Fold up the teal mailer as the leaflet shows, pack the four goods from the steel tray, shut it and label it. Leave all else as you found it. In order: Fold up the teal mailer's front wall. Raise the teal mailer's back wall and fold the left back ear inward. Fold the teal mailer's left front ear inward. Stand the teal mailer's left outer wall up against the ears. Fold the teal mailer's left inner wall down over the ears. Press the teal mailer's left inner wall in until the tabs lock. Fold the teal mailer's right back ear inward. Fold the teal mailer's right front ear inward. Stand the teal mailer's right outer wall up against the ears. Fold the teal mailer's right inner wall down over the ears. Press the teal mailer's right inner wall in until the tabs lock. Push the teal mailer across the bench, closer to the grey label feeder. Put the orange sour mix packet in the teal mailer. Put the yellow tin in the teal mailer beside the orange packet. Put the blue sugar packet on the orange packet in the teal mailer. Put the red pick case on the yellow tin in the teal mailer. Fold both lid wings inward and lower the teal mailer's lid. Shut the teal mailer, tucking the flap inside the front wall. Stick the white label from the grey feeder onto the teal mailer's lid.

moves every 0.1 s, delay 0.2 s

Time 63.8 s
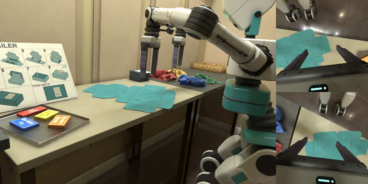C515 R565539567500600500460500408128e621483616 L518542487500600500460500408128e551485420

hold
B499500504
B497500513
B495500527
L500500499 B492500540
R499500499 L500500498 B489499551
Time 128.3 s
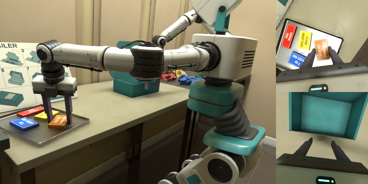C515 R528570543494600504567500574083e589461565 L438580426499597526600500502056e510514385

hold
L500498500500500500497
L500490500
L500480500
L500472500
L500470500
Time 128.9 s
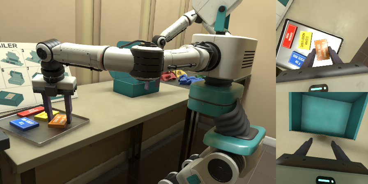C515 R528570543494600504567500574083e589461565 L438577426500597526600500502055e510514385

L500481500
L500494500
hold
hold
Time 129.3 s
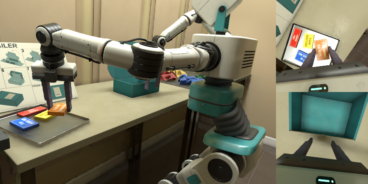C515 R528570544494600504567500574083e589461565 L438567426499597526600500502055e509513386

R510487508500492500500 L506498514500498500500
R520474516500483499500 L513496528500495500500
R527467523500477499500 L519494540500494500500
R529468528500474498500 L522494546500493500500
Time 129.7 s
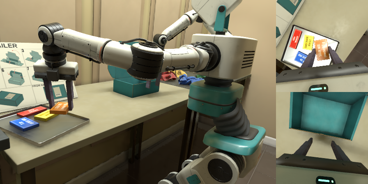C515 R531566546494600504560500580083e591459566 L440567430499597526600500504055e509513386

R528472535500473498500 L523494549500492500500
R527479541501473498500 L523493549500492500500
R526484544501473498500 L523493549501493499500
R525486546500473498462e536513526 L522493549501493499500
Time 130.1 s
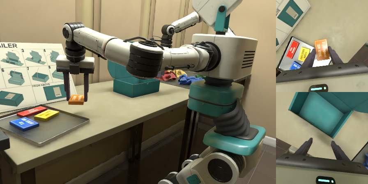C515 R544552562495600502520499598083e614458584 L450564454495597525599501517055e507513387

R520486548500472498500e531514522 L523494548500492500500
R513484549501472498500e514508510 L523493549500492500500e483488520
R499482548501472498500e504514512 L522493549501492500500
R486480546501472498500 L521492548501492500500
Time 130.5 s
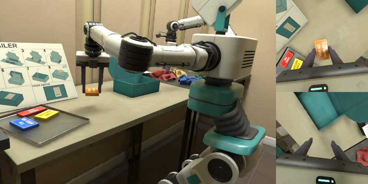C515 R552546584497600500478499598083e627463594 L459561476492597524596501528055e500509395

R479480545501472498500 L523495549500492499500
R475479543501473499500 L523494549501492499500
R476481539501476499500 L523493548501493500500
R480485532501480499500 L523493548501493500500
